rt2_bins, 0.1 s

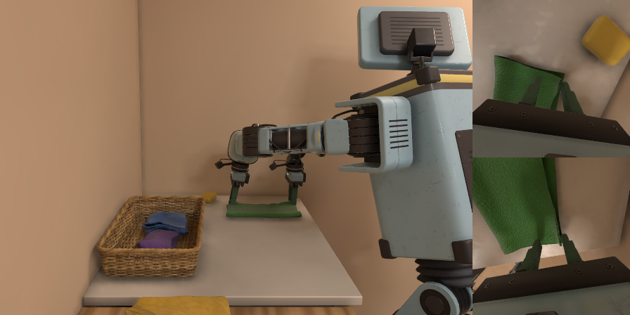R 529 41 836, 0 0 -100, 88 -48 0, 40. L 646 249 836, 8 15 -99, 87 -48 -1, 40. Base. Camera -576 1036 1337, 82 -53 -22, -54 -84 3

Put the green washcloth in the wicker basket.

0 125 126 141 128 128 128 162 125 126 140 128 128 116 162 128 128 128
